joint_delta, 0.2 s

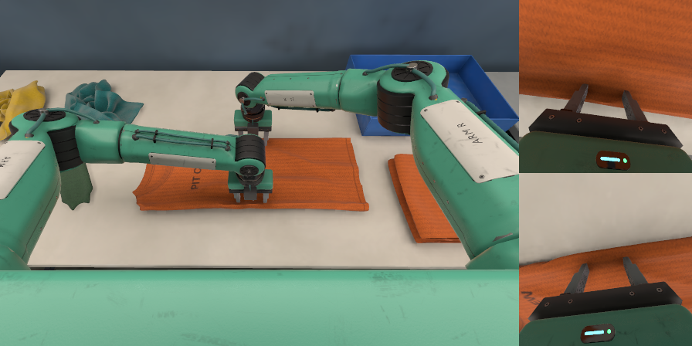R joints 80 4 -110 61 -88 67 -122, 663 19 19, -1 0 -100, -1 -100 0, 66. L joints 69 22 -101 107 65 -79 89, 453 22 19, 1 0 -100, -1 -100 0, 66. Torso joints 691. Base. Head 0 57. Camera 126 1 668, 54 0 -84, 0 -100 0

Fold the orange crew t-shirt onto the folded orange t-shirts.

R494497499491498496496500 L494500497494494505497500 B500500500
